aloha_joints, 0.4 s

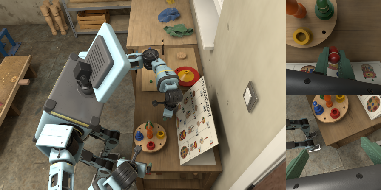R joints 125 76 -66 118 124 -87 -36, 412 -279 256, 4 54 -84, 100 -9 -1, 110. L joints 127 17 -90 84 103 -97 -118, 513 55 122, -19 2 -98, 9 100 0, 19. Torso joints 318. Base. Camera 550 -625 1190, -14 61 -78, 99 14 -6
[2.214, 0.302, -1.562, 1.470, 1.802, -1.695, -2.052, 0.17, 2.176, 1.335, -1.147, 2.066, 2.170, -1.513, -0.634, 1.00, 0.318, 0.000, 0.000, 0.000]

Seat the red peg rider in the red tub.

[2.253, 0.033, -1.548, 1.270, 1.825, -1.717, -2.077, 0.00, 2.193, 1.330, -1.136, 2.061, 2.180, -1.527, -0.623, 1.00, 0.311, 0.000, 0.000, 0.000]
